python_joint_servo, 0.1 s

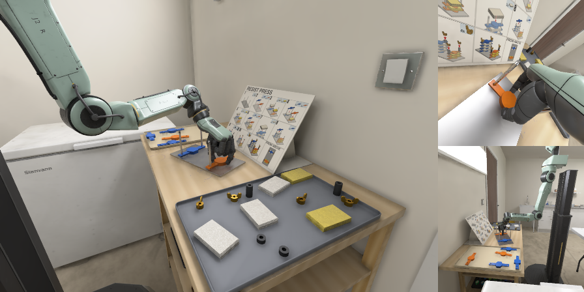R joints -22 7 90 -37 -90 74, 555 67 28, -4 -3 -100, 58 -82 0, 27, tips 19 25 148, 19 89 150, 8 54 76, -13 52 67. Torso joints 791. Base. Camera 247 -593 373, 39 84 -37, 90 -42 -2
arm.servo_j([-0.391, 0.121, 1.565, -0.643, -1.567, 1.290])
arm.gripper.move(0.027)
arm.move_thumb(0.019, 0.025, 0.148)
arm.move_index(0.019, 0.089, 0.150)
arm.move_middle(0.008, 0.054, 0.076)
arm.move_ring(-0.013, 0.052, 0.067)
torso.move(0.791)
base.move(0.000, 0.000, 0.000)

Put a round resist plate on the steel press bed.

arm.servo_j([-0.392, 0.122, 1.567, -0.644, -1.569, 1.290])
arm.gripper.move(0.028)
arm.move_ring(-0.013, 0.050, 0.068)
